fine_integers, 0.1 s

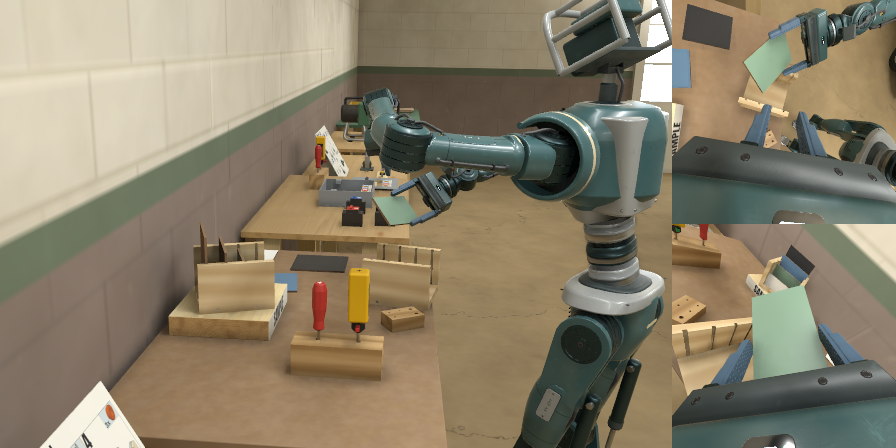R 541 25 240, 39 85 -34, 73 -6 68, 91. L 460 177 377, 15 -57 -81, -87 -47 17, 36. Base. Camera -550 1544 680, 64 -72 -25, -75 -67 1
54146,2492,24043,-13634,-20122,-16754,9109,46014,17705,37716,22876,-12815,5929,3582,0,0,0

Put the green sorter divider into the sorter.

52243,4951,25978,-10085,-21657,-18417,8629,46016,17697,37684,22877,-12805,5935,3582,-16,10,0
